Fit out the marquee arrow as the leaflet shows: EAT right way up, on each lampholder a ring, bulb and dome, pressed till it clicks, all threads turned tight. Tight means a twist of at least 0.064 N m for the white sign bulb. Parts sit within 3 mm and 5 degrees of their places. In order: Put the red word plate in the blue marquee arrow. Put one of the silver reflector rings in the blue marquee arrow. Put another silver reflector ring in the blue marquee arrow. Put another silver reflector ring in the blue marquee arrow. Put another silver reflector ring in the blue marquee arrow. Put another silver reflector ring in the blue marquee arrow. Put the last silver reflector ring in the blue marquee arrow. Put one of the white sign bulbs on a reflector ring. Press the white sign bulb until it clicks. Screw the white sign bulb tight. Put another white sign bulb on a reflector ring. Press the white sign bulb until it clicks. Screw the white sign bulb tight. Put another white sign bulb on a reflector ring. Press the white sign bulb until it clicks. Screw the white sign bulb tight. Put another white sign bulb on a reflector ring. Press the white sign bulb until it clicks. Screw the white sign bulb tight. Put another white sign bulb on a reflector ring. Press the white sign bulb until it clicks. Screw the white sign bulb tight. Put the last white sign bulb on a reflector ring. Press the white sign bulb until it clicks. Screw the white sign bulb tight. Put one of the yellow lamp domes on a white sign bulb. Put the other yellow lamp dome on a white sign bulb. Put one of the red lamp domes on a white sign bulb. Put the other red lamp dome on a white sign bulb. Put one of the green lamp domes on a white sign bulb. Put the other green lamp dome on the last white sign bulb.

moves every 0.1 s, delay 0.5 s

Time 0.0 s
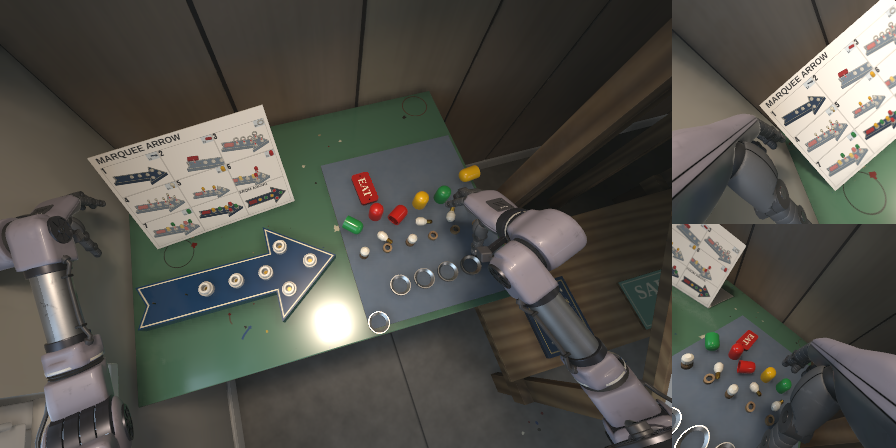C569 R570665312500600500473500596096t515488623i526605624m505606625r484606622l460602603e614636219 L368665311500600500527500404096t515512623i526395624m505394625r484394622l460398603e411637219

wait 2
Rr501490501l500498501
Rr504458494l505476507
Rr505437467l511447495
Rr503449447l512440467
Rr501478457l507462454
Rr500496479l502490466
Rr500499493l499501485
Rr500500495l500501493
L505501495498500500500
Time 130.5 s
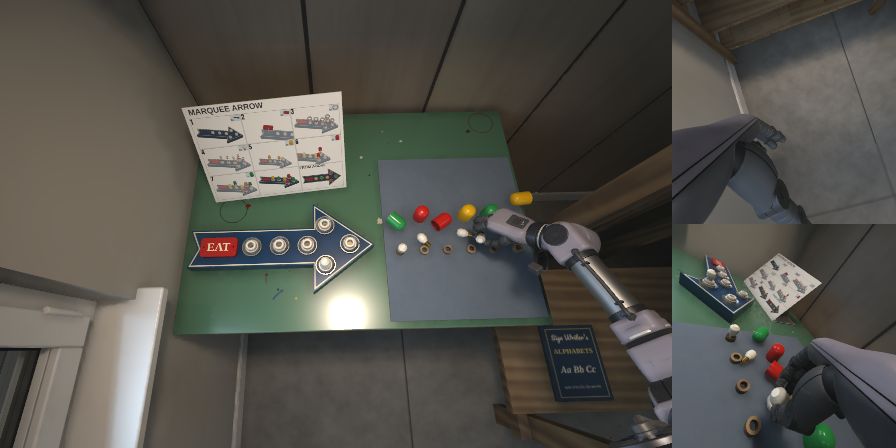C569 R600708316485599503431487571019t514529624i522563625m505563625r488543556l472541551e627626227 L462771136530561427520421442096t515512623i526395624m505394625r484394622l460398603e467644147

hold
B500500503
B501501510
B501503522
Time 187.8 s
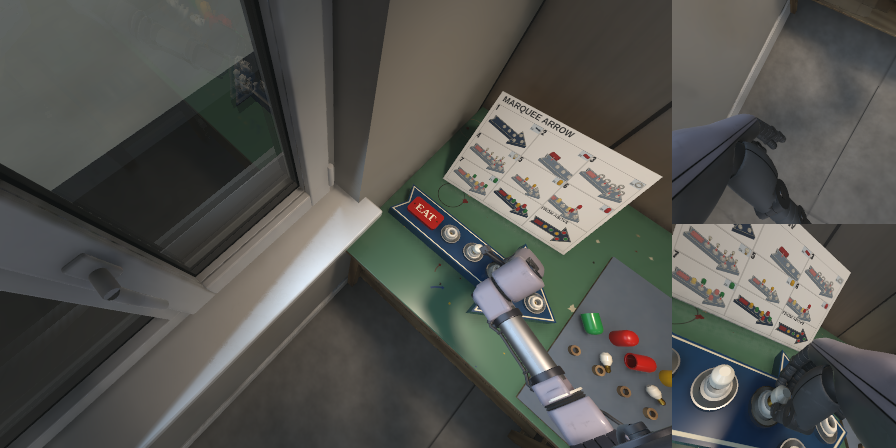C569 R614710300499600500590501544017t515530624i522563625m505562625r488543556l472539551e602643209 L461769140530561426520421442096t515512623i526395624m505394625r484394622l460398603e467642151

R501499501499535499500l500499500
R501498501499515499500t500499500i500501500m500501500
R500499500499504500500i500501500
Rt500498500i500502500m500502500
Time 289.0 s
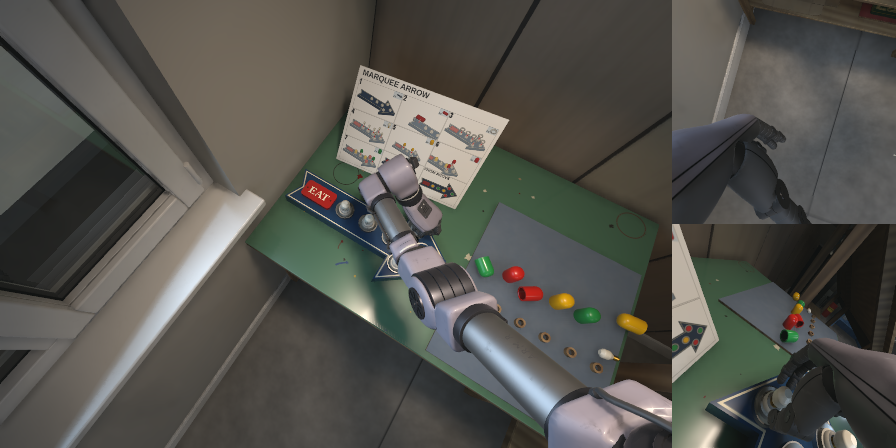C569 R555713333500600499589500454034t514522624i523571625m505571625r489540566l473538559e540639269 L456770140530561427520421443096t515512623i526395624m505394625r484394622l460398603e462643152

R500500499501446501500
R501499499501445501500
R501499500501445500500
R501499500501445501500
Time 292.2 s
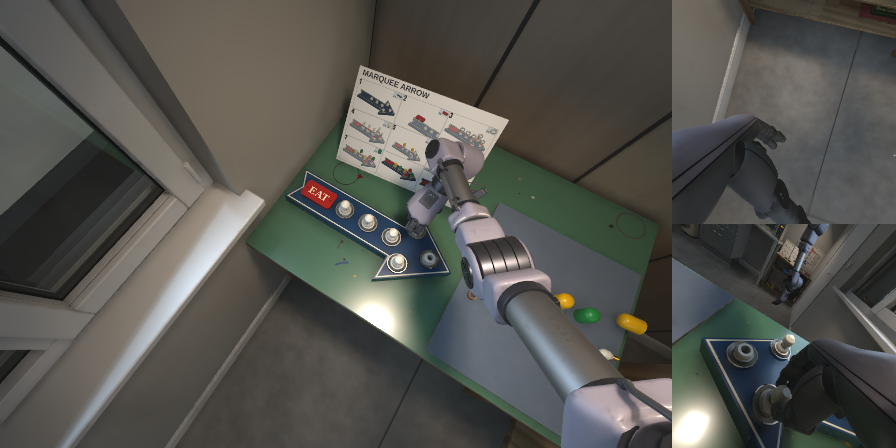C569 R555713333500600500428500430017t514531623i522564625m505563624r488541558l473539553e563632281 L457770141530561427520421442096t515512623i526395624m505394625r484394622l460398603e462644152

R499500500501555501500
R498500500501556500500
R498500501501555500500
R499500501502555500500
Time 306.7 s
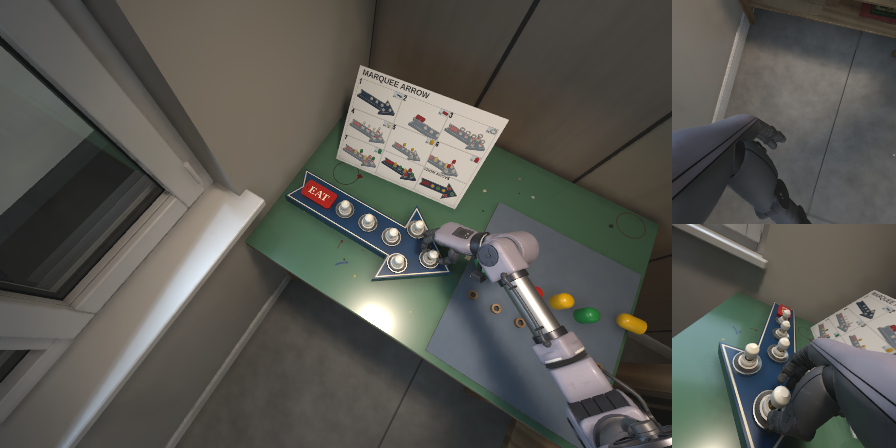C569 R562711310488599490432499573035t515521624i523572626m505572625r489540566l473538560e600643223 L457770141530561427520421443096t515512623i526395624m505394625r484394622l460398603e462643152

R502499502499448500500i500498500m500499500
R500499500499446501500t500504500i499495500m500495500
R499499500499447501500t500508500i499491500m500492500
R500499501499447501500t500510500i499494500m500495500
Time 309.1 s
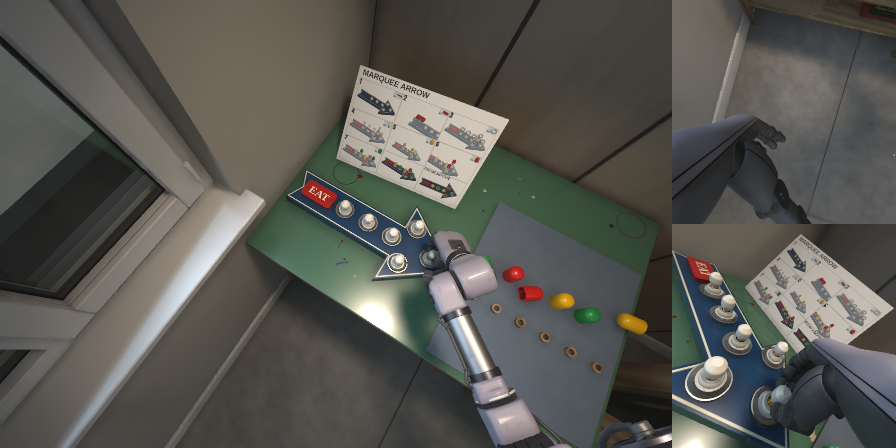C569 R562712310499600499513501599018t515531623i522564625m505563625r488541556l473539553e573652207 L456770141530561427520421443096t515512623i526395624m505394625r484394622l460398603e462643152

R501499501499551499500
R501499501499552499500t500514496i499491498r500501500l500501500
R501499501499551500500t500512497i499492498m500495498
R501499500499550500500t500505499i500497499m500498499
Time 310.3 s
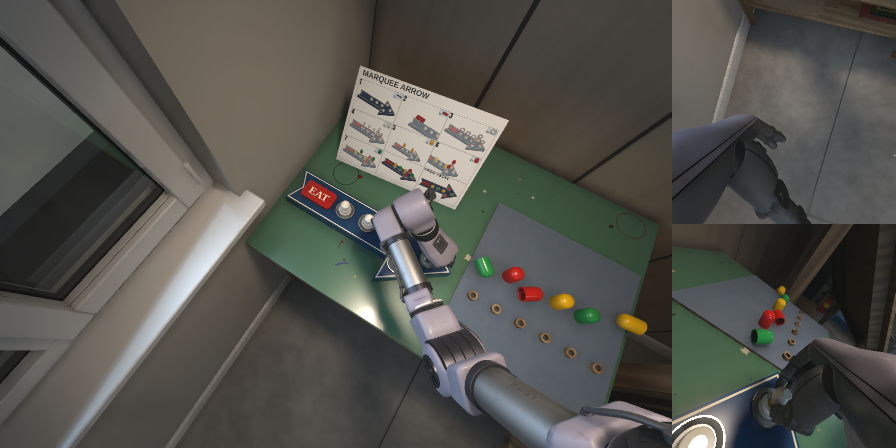C569 R562712311500600501580500440021t515529624i522564625m505565625r488542556l472540551e547651245 L457770141530561427520421442096t515512623i526395624m505394625r484394622l460398603e462644152

R500500500500498500500r500499506l500499505
R500500500500483500500i500501500r500499505l500499504
R499500500500463500500m500501500
R499501498500452500500r500500502l500500502
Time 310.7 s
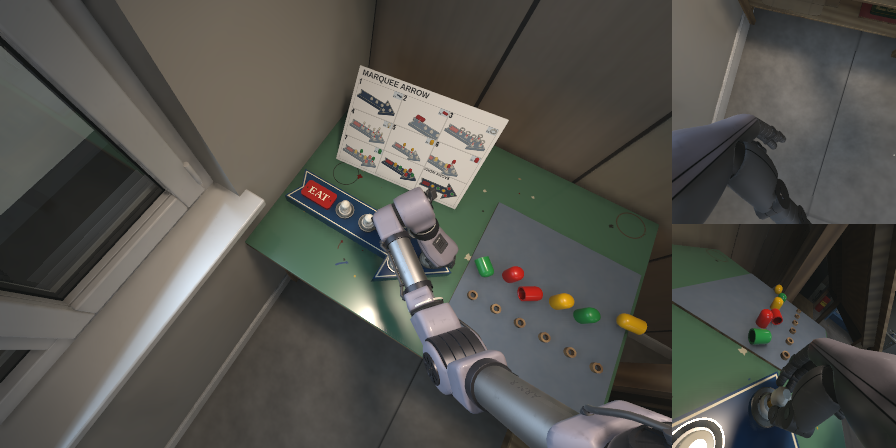C569 R562712311500600500580500439028t515525624i522569625m505568625r488541557l473539552e547651246 L457770141530561427520421442096t515512623i526395624m505394625r484394622l460398603e462644152

R499501499500450500500
R500500500501450500500r500500501
R500499499501448500500
R500500498501448500500
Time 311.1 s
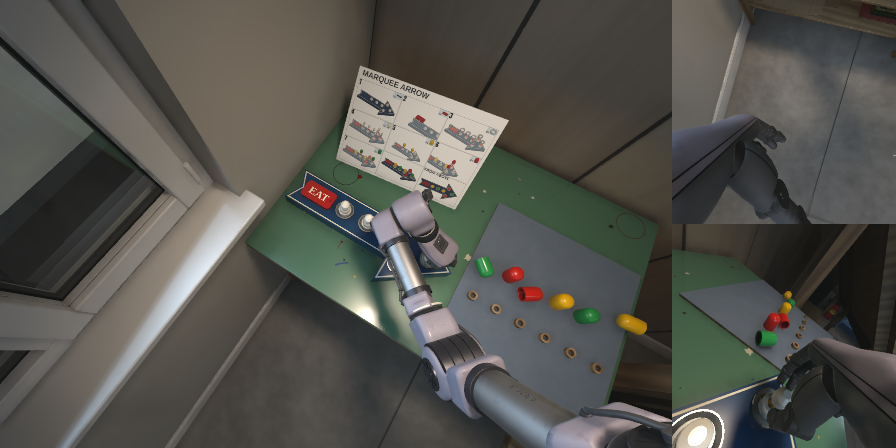C569 R562712311500600500589500455033t516523624i523571625m505571625r489540564l473537558e547651244 L457770141530561427520421442096t515512623i526395624m505394625r484394622l460398603e462644152

R500500499501448500500
R500500500501448500500
R500499499501449500500
R500499499501449501500
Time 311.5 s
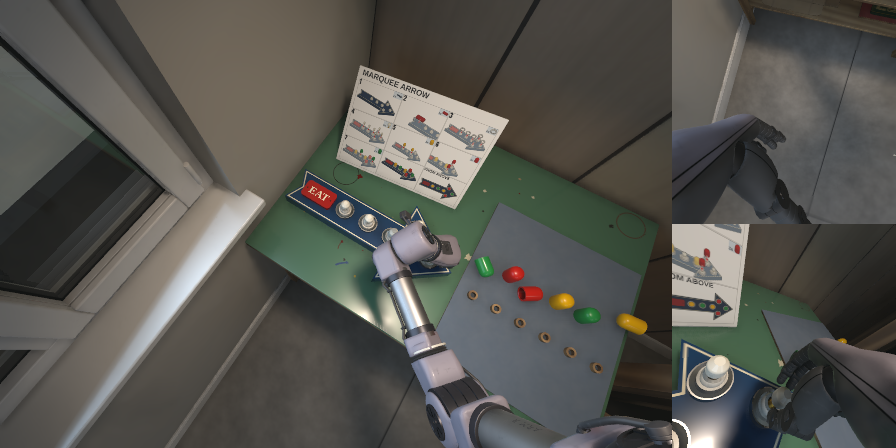C569 R562712311499600500597501526034t516523624i523571625m505571625r489540566l473538559e548654226 L456770141530561427520421442096t515512623i526395624m505394625r484394622l460398603e462644152

R501499499501449501500
R501499500501449501500
R501500500500449501500
R500499500500449501500
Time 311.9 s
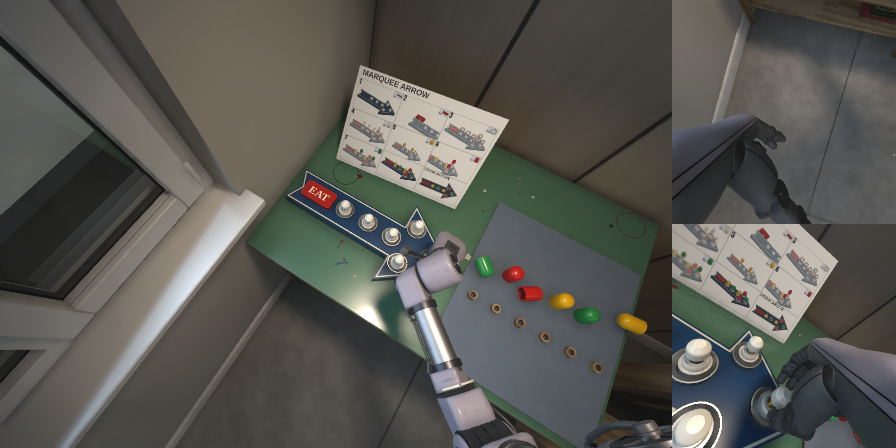C569 R562712311500600499552501586034t516523624i523571625m505571625r489540566l473538560e557654211 L456770141530561427520421443096t515512623i526395624m505394625r484394622l460398603e462643152

R500499500500449501500
R501499500500449501500
R501499500499449501500
R501499500499450501500
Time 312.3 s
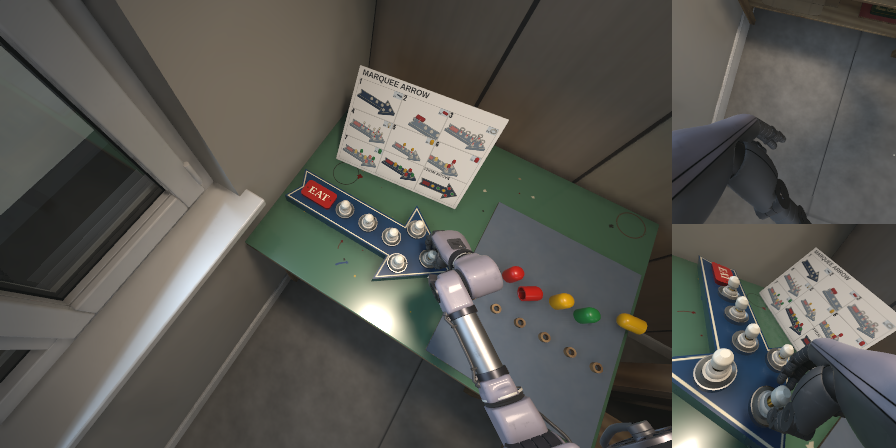C569 R562712310501600500479500598034t516523624i523571625m505571625r489540566l473538560e576651207 L457770141530561427520421443096t515512623i526395624m505394625r484394622l460398603e462643152

R500499500499448502500i500499500
R500499501499449501500t499504500i500495500m500496500
R500499501499449501500t499507500i499492500m500493500
R499499501499449500500t500510500i500495500m500490500
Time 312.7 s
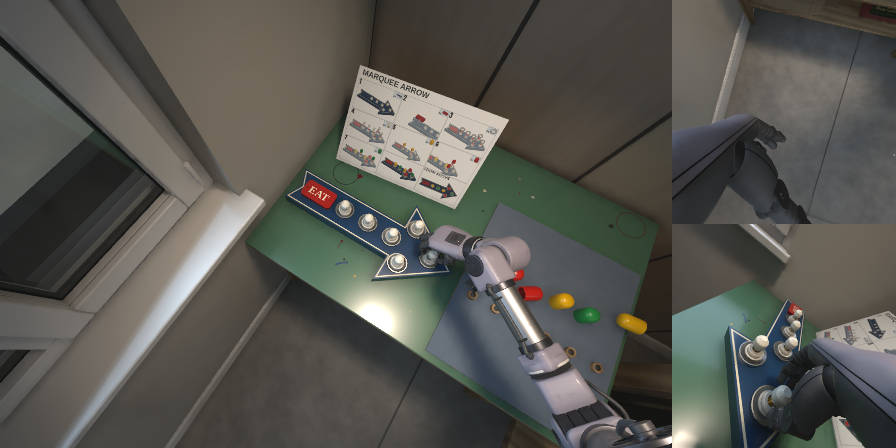C569 R562712310502600501418501557034t516523624i523571625m505571625r489540566l473538560e595646218 L457770141530561427520421442096t515512623i526395624m505394625r484394622l460398603e462643152

R500499501499451500500t500504500i499495500m500496500
R500499500498483500500t500503500i500499500m500501500
R500500499498522500500t500503499i500496499m500499499
R501501498499544499500t501511497i500494498m500496498r500500497l500500498
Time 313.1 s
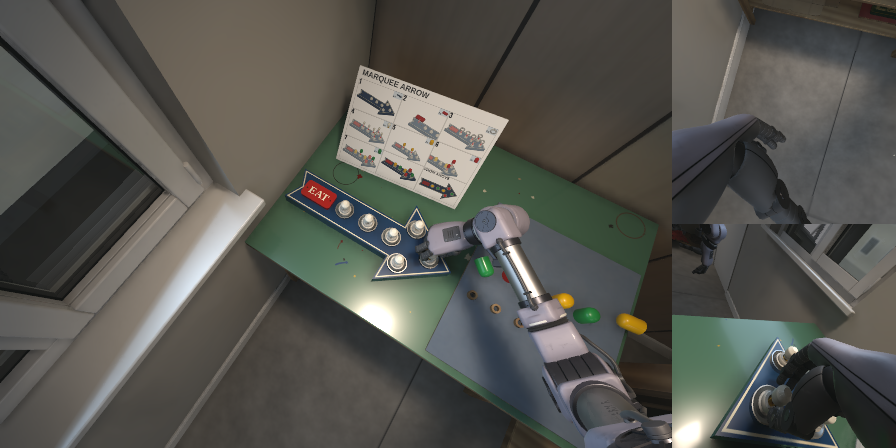C569 R562712310501600501401501486029t515524624i522569625m505569625r489540566l473538560e595645237 L457770141530561427520421442096t515512623i526395624m505394625r484394622l460398603e462643152

R500500499500550500500t502515495i499491497m500492497
R499500499500552501500t502515495r500500497l500500497
R499500499500551501500t502515495i499491497r500500497
R499500500501551500500m500492498l500500498
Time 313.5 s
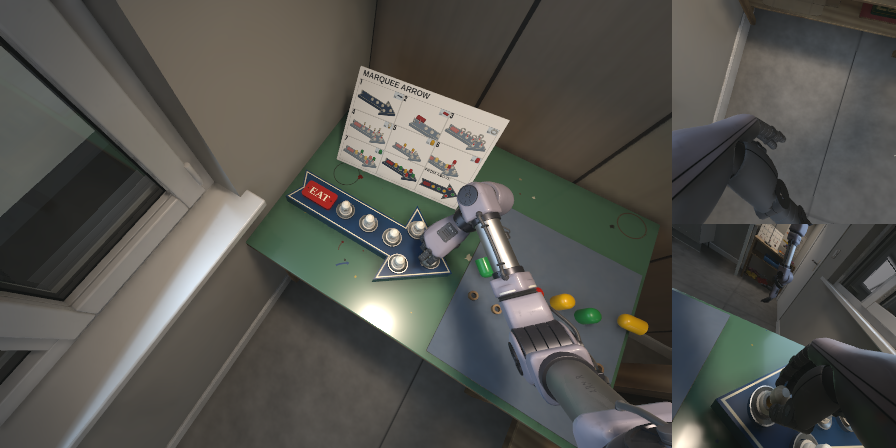C569 R562712310500600500415500447021t515529625i522565626m505565625r489540566l473538560e583647249 L456770141530561427520421442096t515512623i526395624m505394625r484394622l460398603e462644152

R499500500501552500500i499491498r500500497l500500498
R499499500501551500500r500500497l500500498
R499500500501550500500
R499500500501550500500m500493497r500501498l500501498
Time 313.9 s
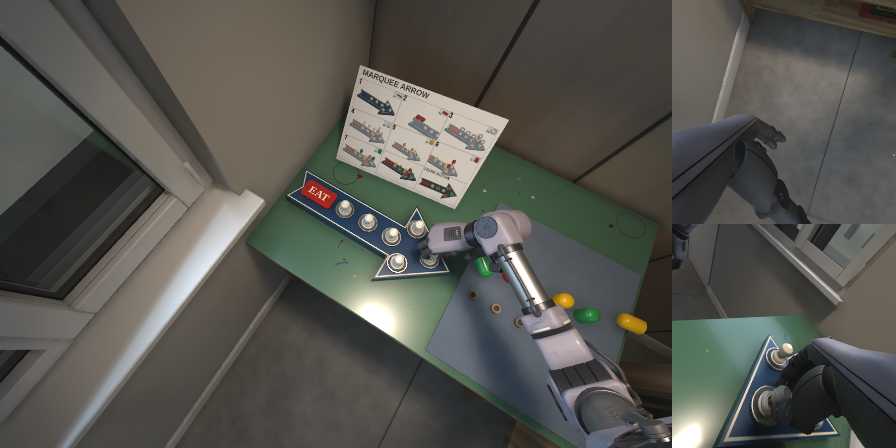C569 R562712310500600499402501518017t514531624i522564625m505564624r489540563l473538557e596645234 L457770141530561427520421443096t515512623i526395624m505394625r484394622l460398603e462643152

R500500500501551499500
R500500501501552499500
R499500501500552499500t502516495r500501498l500501498
R500500501500550499500
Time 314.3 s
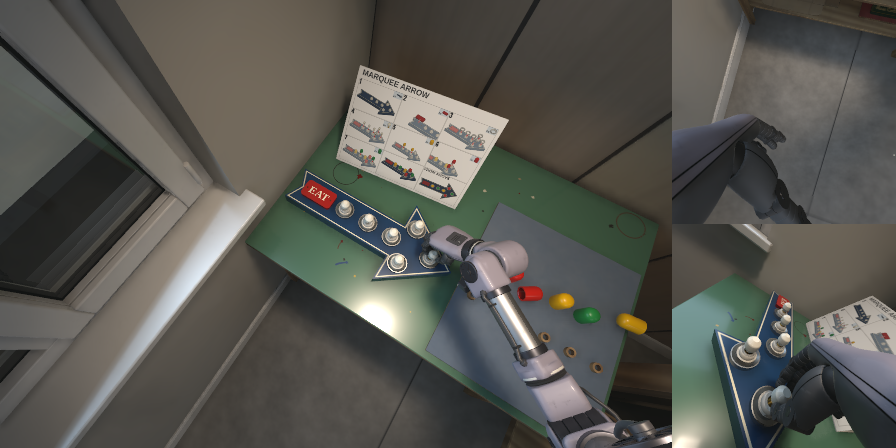C569 R562712310500600499441501581017t515531624i522563625m505563625r489540559l473538555e593647216 L456770141530561427520421443096t515512623i526395624m505394625r484394622l460398603e462643152

R500500501500551498500
R500500501500551498500
R500500501500552499500
R500499501499551499500
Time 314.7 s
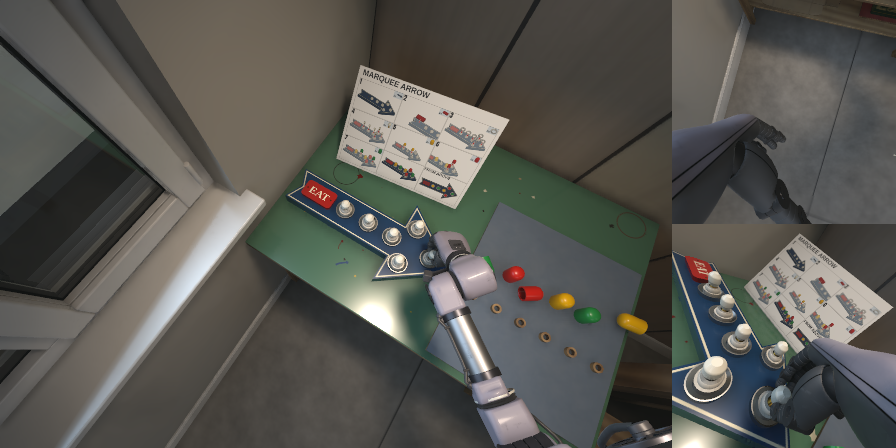C569 R562712310498600500512500599017t515531624i522563626m505563625r488541557l473539553e573652206 L456770141530561427520421443096t515512623i526395624m505394625r484394622l460398603e462643152

R501499501499551499500
R501500501499551499500
R501500501499551499500t502514496i499493498m500495498r500501500l500501500
R501499500499550500500t501506498i500497499m500498499
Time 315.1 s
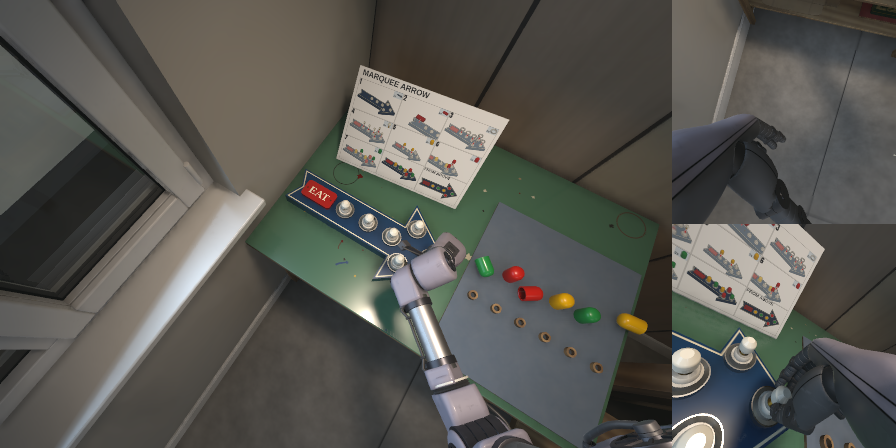C569 R562712310499600500577500564017t515530624i522563625m505563625r488542556l472539551e555654212 L456770141530561427520421442096t515512623i526395624m505394625r484394622l460398603e462643152

R501499500499550500500t501500500i500501500m500501500r500499500l500499500
R501499500499535499500t500499500r500499500l500499500
Ri500501500m500501500
R500500500499503500500t500499500i500501500
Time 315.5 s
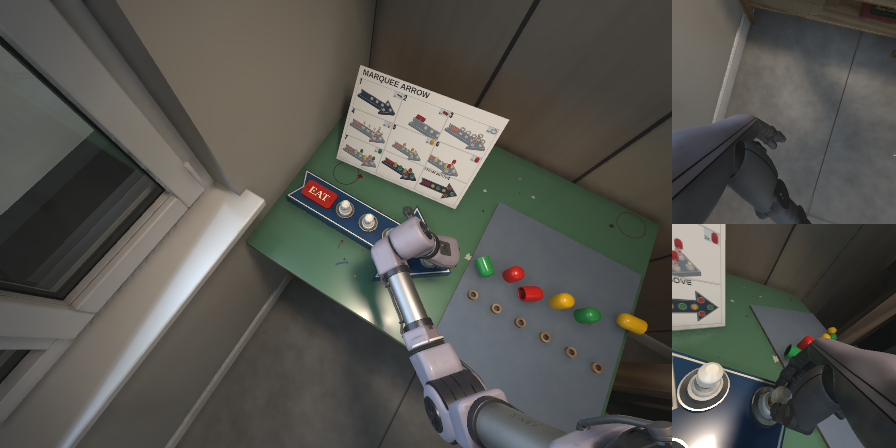C569 R562712311499600501600501494017t514530624i522563625m505563625r488542556l472539551e547654229 L456770141530561427520421442096t515512623i526395624m505394625r484394622l460398603e462643152

R500500500t500498500i500503500m500502500
Rt500494500i501507500m500506500r500500502l500500502
Rt501494500m500506500r500499505l500499505
Rt501497500r500500507
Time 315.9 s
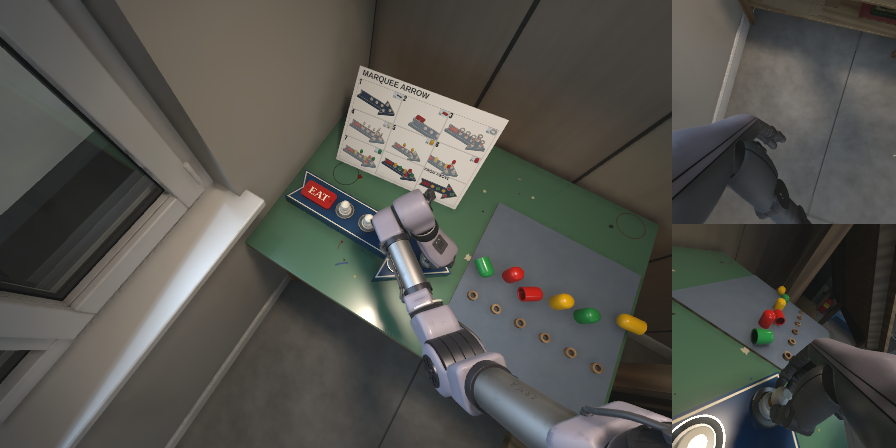C569 R562712311501600501580500440021t514528624i522564626m505564625r488542556l472539551e547651245 L457770141530561427520421442096t515512623i526395624m505394625r484394622l460398603e462644152

R500500500500499500500r500499506l500499505
R500500500500483500500r500499505l500499504
R500500500500463500500
R499501498500452500500r500500502
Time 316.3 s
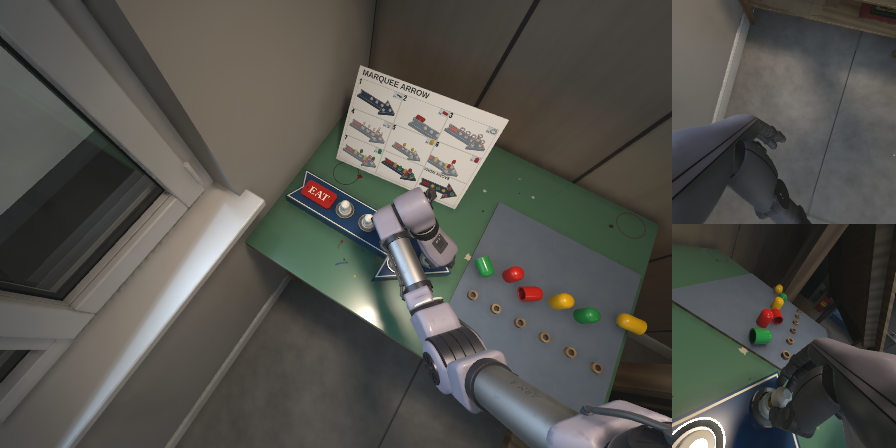C569 R562712311500600500580500440029t514524624i522569626m505568625r488541557l473539552e547651246 L457770141530561427520421442096t515512623i526395624m505394625r484394622l460398603e462644152

R499500499500448500500
R499500500501448500500
R499500499501449500500
R500500498501448500500
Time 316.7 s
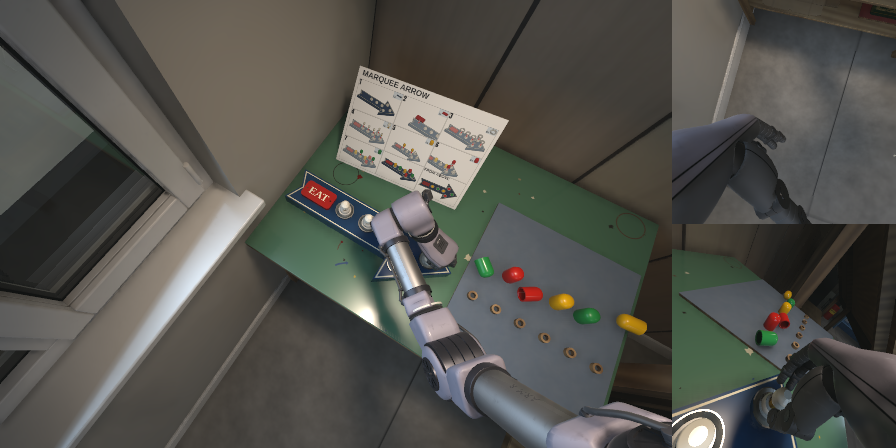C569 R562712311500600500589500454033t515523624i523571626m505571625r489540564l473537559e547651244 L457770141530561427520421442096t515512623i526395624m505394625r484394622l460398603e462644152

R500500499501448500500
R500499500501449500500
R500499500501449500500
R501499499501450501500
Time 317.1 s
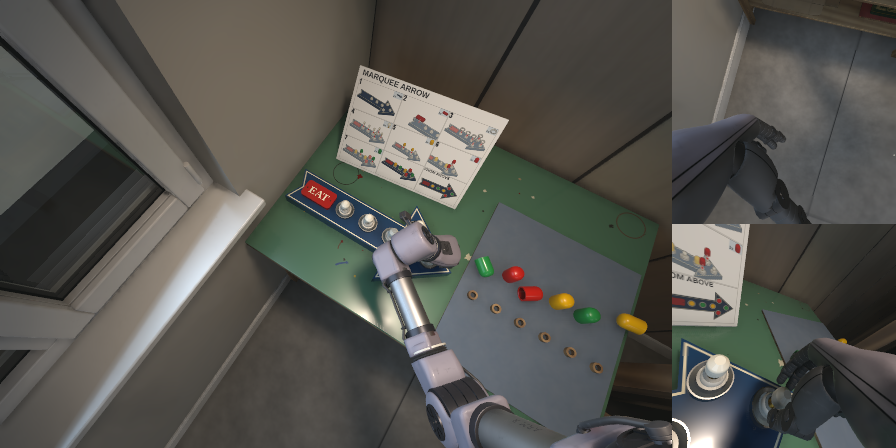C569 R562712311499600500596501527033t515523624i523571626m505571625r489540566l473537559e548654226 L456770141530561427520421442096t515512623i526395624m505394625r484394622l460398603e462644152

R501499499501448501500
R501499500501448501500
R500499500500448501500
R500499500500449501500
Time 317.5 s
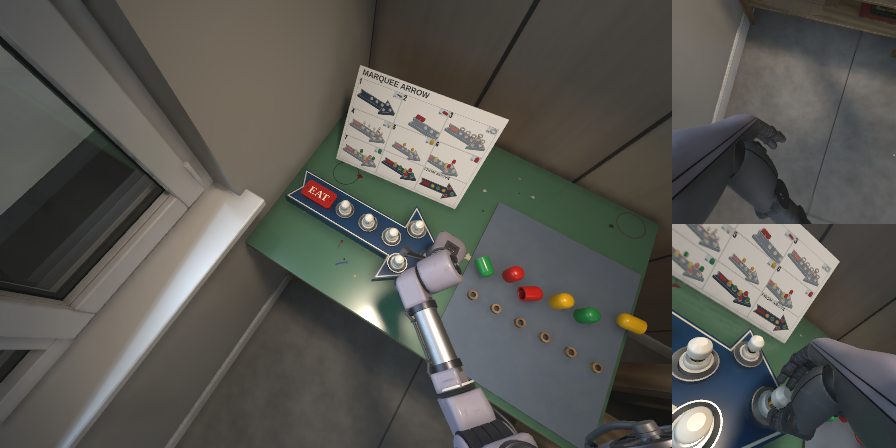C569 R562712310500600499552501586033t515523624i523572626m505571625r489540566l473537559e557654210 L457770141530561427520421443096t515512623i526395624m505394625r484394622l460398603e462643152

R500499500500449501500
R501499500500449501500
R501499500499449502500
R500499501499448502500
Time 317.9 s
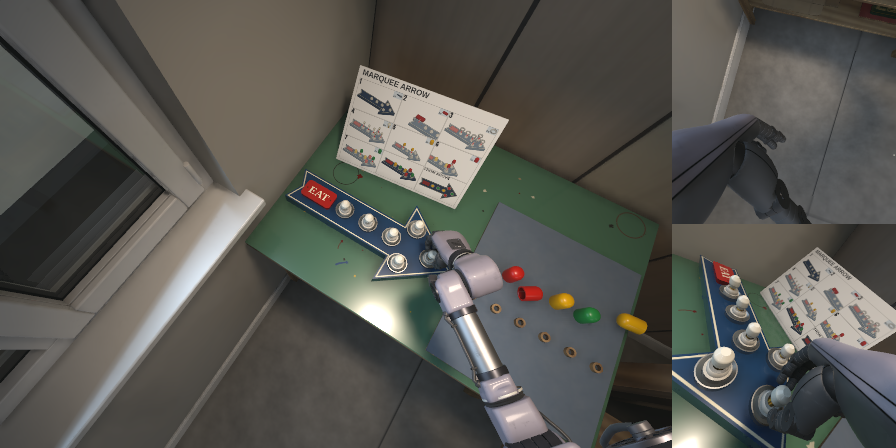C569 R562712310501600500478501598033t515523624i523572626m505571625r489540566l473537559e576651207 L457770141530561427520421443096t515512623i526395624m505394625r484394622l460398603e462643152

R500498501499449501500i500498500
R500498501499448501500t500504500i500495499m500496500
R500499500499448501500t500507500i499494500m500493500
R500499501499448501500t500510500m500490500
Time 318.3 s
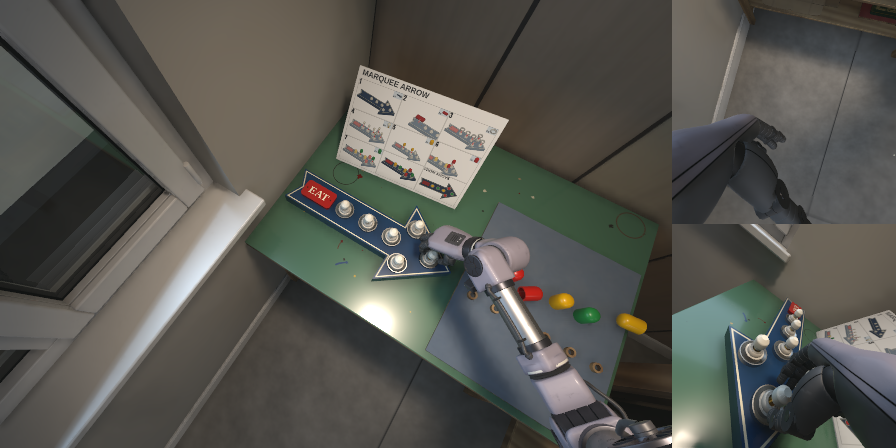C569 R562713310502600500417501556033t515523624i523572626m505571625r489540566l473537559e595646218 L457770141530561427520421442096t515512623i526395624m505394625r484394622l460398603e462643152

R500499501499451500500t500504500i500496500m500496500
R499499500499482500500t500503500i500495500m500501500
R499500499499523499500t500503499i500497499m500498499
R502501498499545499500t500512496i500495498m500495498r500500497l500500498
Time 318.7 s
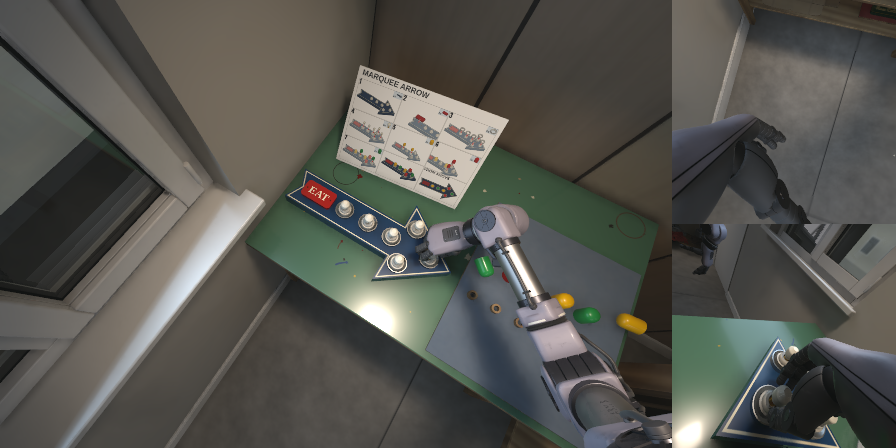C569 R563712310501600500401501484029t515525624i522568625m505569625r489540566l473537559e594645237 L457770141530561427520421442096t515512623i526395624m505394625r484394622l460398603e462643152

R500501499500550500500t502516495i499493498m500492498
R499500500500551501500i499493498m500492497r500500497l500500497
R499500499501552501500t502515495i499492498m500492497r500500497
R499500500501551500500m500492497l500500498
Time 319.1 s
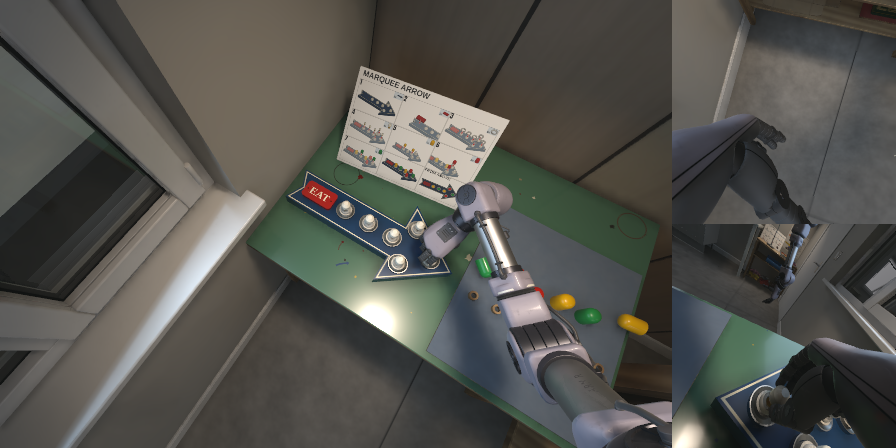C569 R562712310500600500416500446021t515529625i522564626m505565625r489540566l473537559e583647250 L456770141530561427520421442096t515512623i526395624m505394625r484394622l460398603e462644152

R499500500501551500500r500500497l500500498
R499500500501551500500r500501497l500500498
R499500500501551500500
R499500500501552500500r500501497l500501498
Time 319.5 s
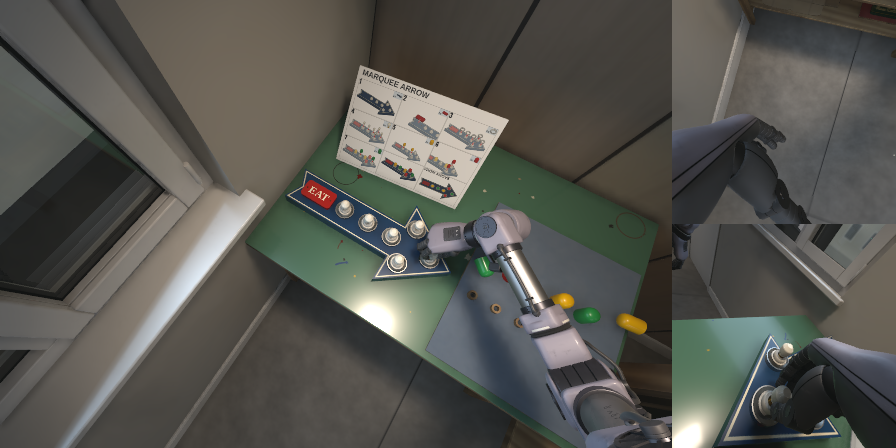C569 R562712310501600499401501517018t515531624i522564625m505564625r489540563l473537557e596645234 L457770141530561427520421443096t515512623i526395624m505394625r484394622l460398603e462644152

R500500501501551499500
R499500501501552499500
R499500501501551499500r500501499l500501499
R500500501500551499500
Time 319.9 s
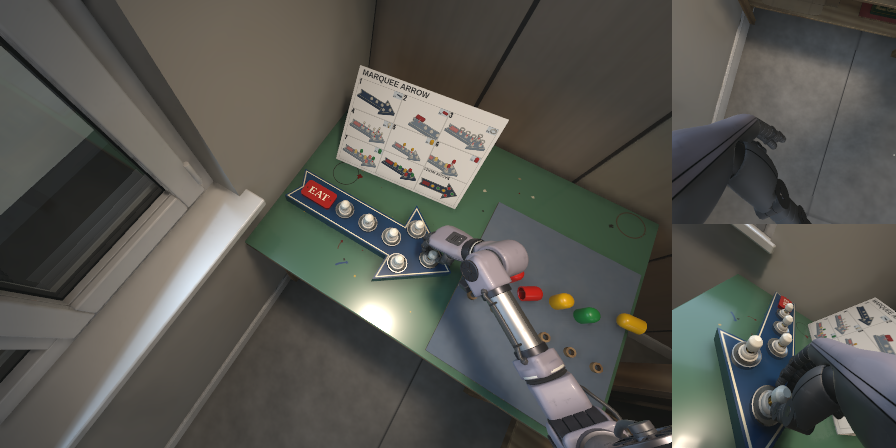C569 R562712310500600499440501580017t515531624i522564625m505563625r488541559l473537554e593647216 L457770141530561427520421443096t515512623i526395624m505394625r484394622l460398603e462643152

R500500501500550499500
R500500501500551498500r500501500l500501499
R500500501500552498500
R501500501499552499500
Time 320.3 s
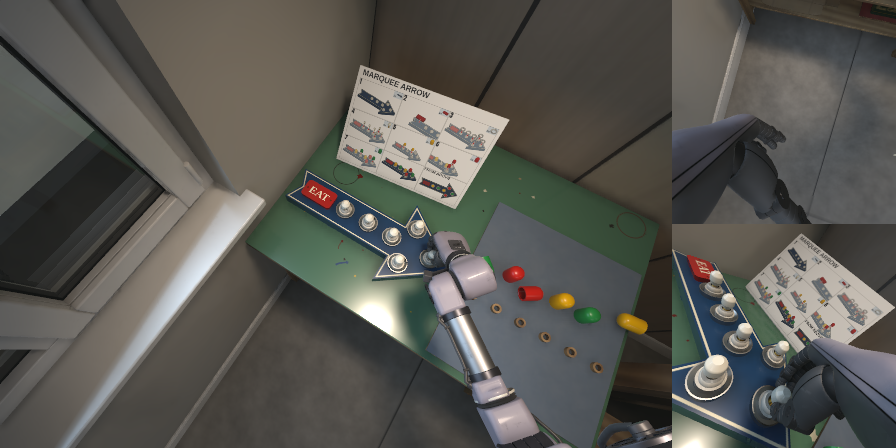C569 R562712310499600499512501599017t515531624i522564625m505563625r488542556l473538553e573652207 L456770141530561427520421443096t515512623i526395624m505394625r484394622l460398603e462643152

R501500501499551499500
R501500501499551499500
R501499501499551500500t502514496i500494498m500494498
R501499500499551500500t501506498i500498499m500498499
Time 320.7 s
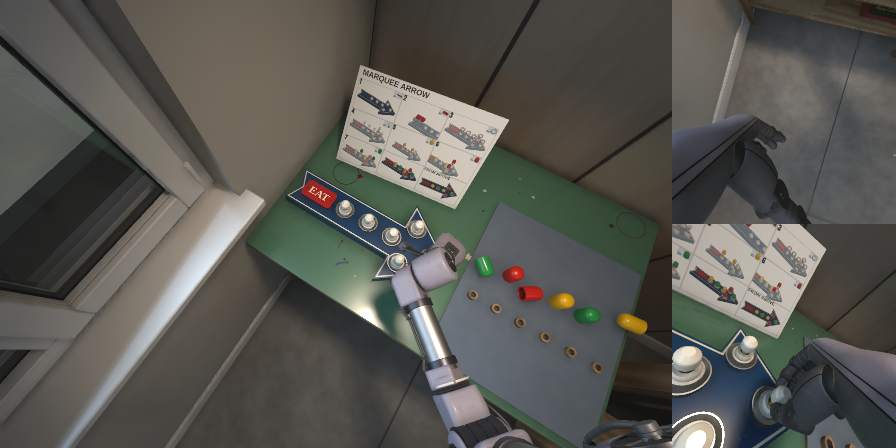C569 R562713310499600500576501564017t515531624i522563625m505563625r488543556l472539551e555654212 L456770141530561427520421442096t515512623i526395624m505394625r484394622l460398603e462643152

R501499500499551499500t501500500i500501500m500501500
R501499500499534499500t500499500
R500499500499515500500i500501500m500501500
Rt500499500i500501500
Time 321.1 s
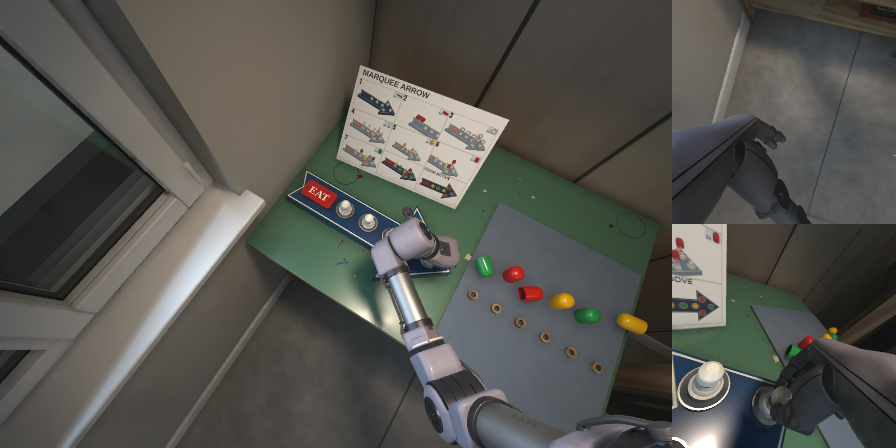C569 R562713311499600501600501495017t515530624i522563625m505563625r488543556l472540551e547654229 L456770141530561427520421442096t515512623i526395624m505394625r484394622l460398603e462644152

R500500500499500500500t500498500i500503500m500502500
Rt500494500i501506500m500506500r500499502l500499502
Rm500506500r500498506l500499504
Rt501497500r500497507l500499504
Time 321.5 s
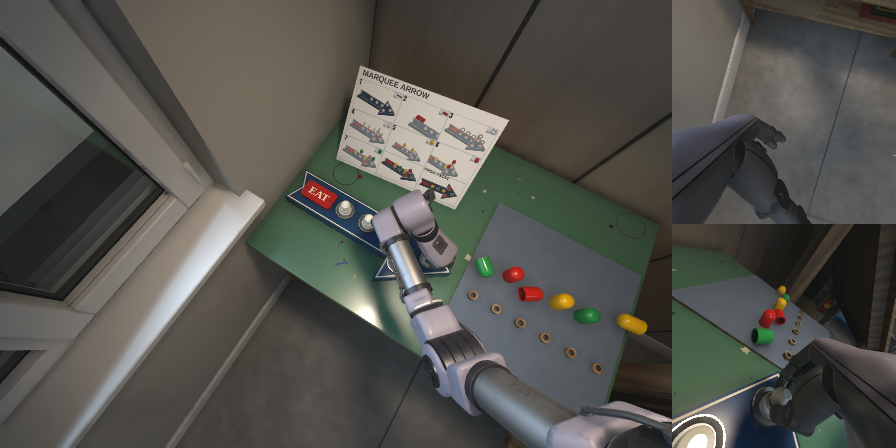C569 R562713311500600501580500440021t515528624i522564625m505564625r488543556l472540551e547651245 L457770141530561427520421442096t515512623i526395624m505394625r484394622l460398603e462644152

R500500500500499500500i500502500m500502500r500498506l500499505
R500500500500483500500r500499504l500499504
R500500500500463500500r500500503l500499503
R499501499500452500500l500500502
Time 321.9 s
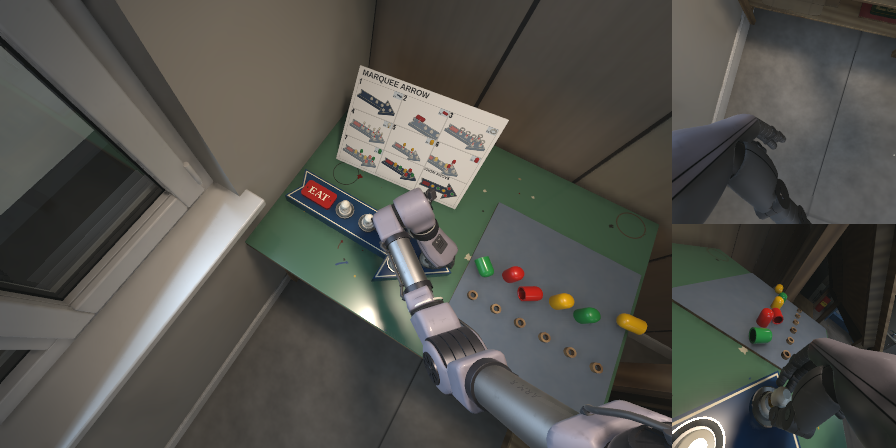C569 R562713311500600500580500440029t514524624i522569625m505568625r488543557l472539552e547651246 L457770141530561427520421442096t515512623i526395624m505394625r484394622l460398603e462644152

R499500499500449500500l500500501
R499500500501448500500
R499500499501448500500
R500500498501449500500
